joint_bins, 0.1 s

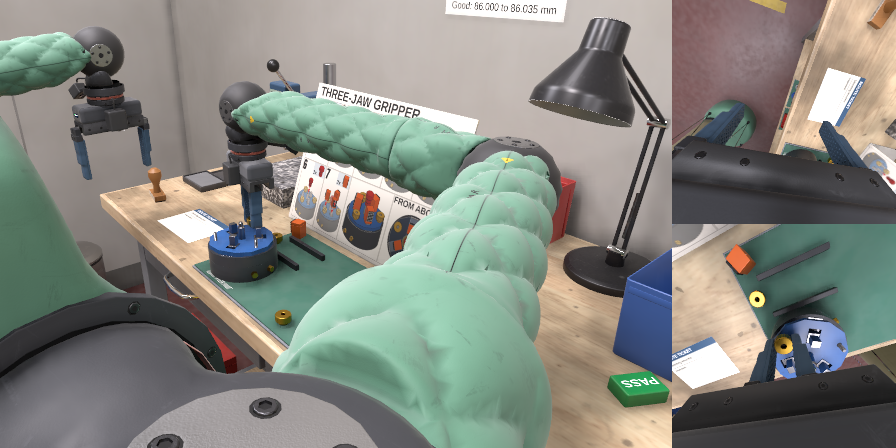R joints 86 -9 -87 77 -95 92 109, 675 383 85, 0 0 -100, -39 -92 0, 22. L joints 76 92 -69 116 93 -96 -77, 564 628 169, 1 0 -100, 98 -19 1, 105. Torso joints 667. Camera 11 -320 508, 72 55 -41, 61 -80 0

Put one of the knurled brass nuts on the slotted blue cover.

128 127 128 128 127 129 170 0 128 128 128 128 128 128 128 243 128
